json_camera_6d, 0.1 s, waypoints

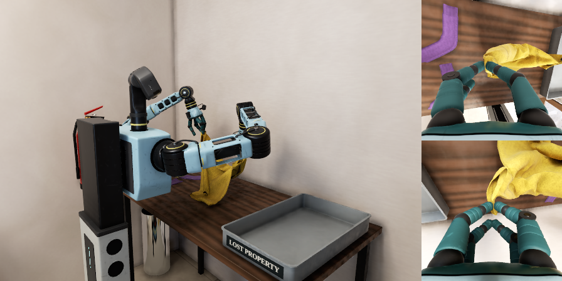R 171 61 1357, 10 89 45, -62 -30 73, 0, tips 18 -5 132, 19 11 131, -19 6 132, -19 -5 132. L -53 -50 1551, 34 92 17, 63 -9 -77, 0, tips 19 -3 129, 19 -18 131, -19 -40 131, -19 37 131. Base. Camera 562, 0 -98 -18
{"right": {"position": [0.171, 0.061, 1.357], "rotation": [-0.781, 0.351, -0.517, -0.617, -0.304, 0.726], "gripper": 0.000, "thumb": [0.018, -0.005, 0.132], "index": [0.019, 0.011, 0.131], "middle": [-0.019, 0.006, 0.132], "ring": [-0.019, -0.005, 0.132]}, "left": {"position": [-0.053, -0.050, 1.551], "rotation": [0.698, -0.370, 0.613, 0.631, -0.087, -0.771], "gripper": 0.000, "thumb": [0.019, -0.003, 0.129], "index": [0.019, -0.018, 0.131], "middle": [-0.019, -0.040, 0.131], "ring": [-0.019, 0.037, 0.131]}, "base": [0.000, 0.000, 0.000]}

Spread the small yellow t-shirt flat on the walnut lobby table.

{"right": {"position": [0.178, 0.017, 1.335], "rotation": [-0.782, 0.349, -0.517, -0.616, -0.302, 0.728], "gripper": 0.000, "thumb": [0.018, 0.008, 0.125], "index": [0.019, -0.007, 0.123], "middle": [-0.019, -0.012, 0.122], "ring": [-0.019, 0.014, 0.122]}, "left": {"position": [-0.052, -0.047, 1.546], "rotation": [0.713, -0.376, 0.592, 0.611, -0.082, -0.788], "gripper": 0.001, "thumb": [0.019, -0.010, 0.125], "index": [0.019, -0.002, 0.125], "middle": [-0.019, -0.040, 0.131], "ring": [-0.019, 0.037, 0.131]}, "base": [0.000, -0.001, -0.001]}
